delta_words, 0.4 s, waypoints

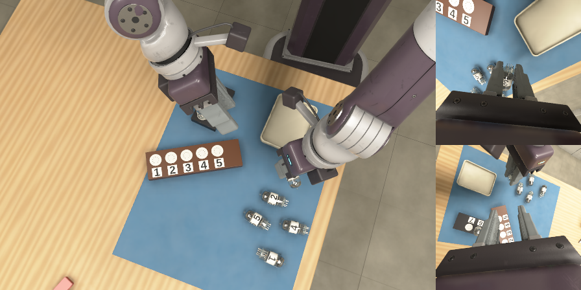R 9 573 216, 47 83 -29, 7 -36 -93, 36. L 123 688 159, -22 97 -1, 91 21 35, 21. Camera 756, 0 96 28, 100 1 0

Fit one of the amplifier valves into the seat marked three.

R right 20 up 3 near 6 tipnear 2 ccw 1 tipright 3 L up 15 away 3 tipnear 12 cw 37 tipleft 11 close 6
